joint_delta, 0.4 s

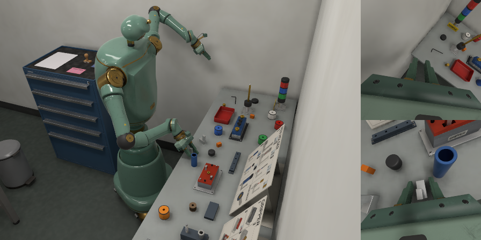R joints 42 39 -74 108 30 -90 -70, 486 -190 19, 65 -12 -75, -17 -99 1, 40. L joints 50 124 -63 136 68 -44 -100, 344 526 277, 60 26 -76, 41 -91 1, 19. Torso joints 358. Base. Camera 903 -1342 1157, -32 74 -59, 93 37 -4

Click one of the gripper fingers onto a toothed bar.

R500499500499501500500460 B500500500
